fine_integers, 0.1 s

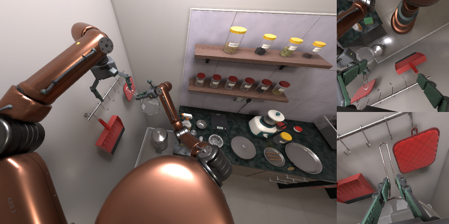R 724 -221 419, 61 62 -50, 69 -73 -6, 24. L 558 -70 660, 0 0 -100, 0 100 0, 138. Camera 45 -44 1075, 50 -35 -79, -57 -82 0
72411,-22070,41934,-22550,-8522,-12644,2403,55835,-7043,65985,14,-31405,-3,13800

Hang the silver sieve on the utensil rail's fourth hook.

70864,-18494,46022,-22051,-9153,-10286,24,55819,-7033,66005,10,-31406,3,13800
